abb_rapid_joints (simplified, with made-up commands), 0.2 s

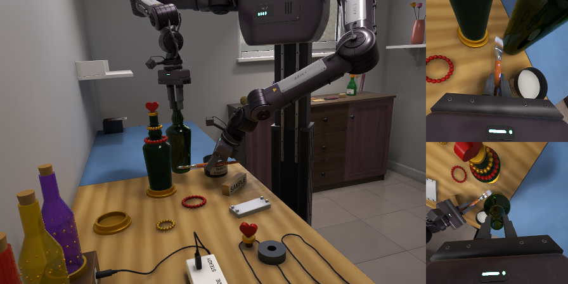R joints 99 73 -118 129 -74 -10 -25, 330 -289 267, -1 -1 -100, -19 -98 1, 26. L joints 44 11 -100 75 -24 -13 -118, 341 -168 68, 2 -63 -78, -94 -28 20, 10. Torso joints 930. Base. Camera 1203 327 429, -84 -47 -27, -47 88 -6
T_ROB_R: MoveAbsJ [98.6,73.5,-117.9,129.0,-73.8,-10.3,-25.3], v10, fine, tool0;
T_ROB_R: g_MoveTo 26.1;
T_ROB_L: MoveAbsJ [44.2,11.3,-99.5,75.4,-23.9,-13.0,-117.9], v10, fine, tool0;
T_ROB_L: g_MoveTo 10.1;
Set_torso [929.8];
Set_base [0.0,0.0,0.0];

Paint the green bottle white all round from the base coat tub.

T_ROB_R: MoveAbsJ [98.7,74.4,-117.8,129.4,-73.3,-10.5,-26.0], v20, fine, tool0;
T_ROB_R: g_MoveTo 0.0;
T_ROB_L: MoveAbsJ [45.8,12.8,-98.6,79.3,-26.0,-13.9,-116.4], v150, fine, tool0;
T_ROB_L: g_MoveTo 0.0;
Set_base [0.0,0.1,0.0];
